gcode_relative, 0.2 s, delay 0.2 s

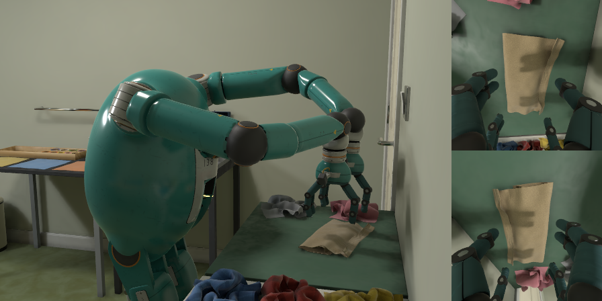R 491 -70 907, -2 8 -100, -97 24 4, 94, tips 0 -56 146, 12 55 147, -12 55 147. L 519 39 905, -5 -6 -100, 97 -24 -3, 95, tips 0 57 146, 12 -55 146, -12 -55 147. Base. Camera 572 -1354 1299, -27 95 -17, 96 27 -1

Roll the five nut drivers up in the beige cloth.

T1 G91 G1 X-4.5 Y3.6 Z-4.4 A0.6 B2.3 C0.0 S94.7
T2 G91 G1 X-6.7 Y-0.6 Z-4.1 A0.6 B2.0 C0.0 S95.3
